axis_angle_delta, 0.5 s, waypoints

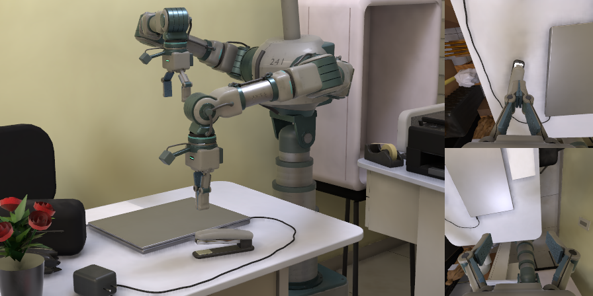R 451 43 1050, 0 0 -100, 0 -100 0, 96. L 609 442 877, 1 -1 -100, 0 -100 1, 0. Camera 1432 1838 1373, -52 -83 -22, -85 53 -1

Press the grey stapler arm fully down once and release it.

right rotation: 0.74 -0.67 0.02 0.1
left position: -0.1 0.2 -4.3; gripper: 0.0
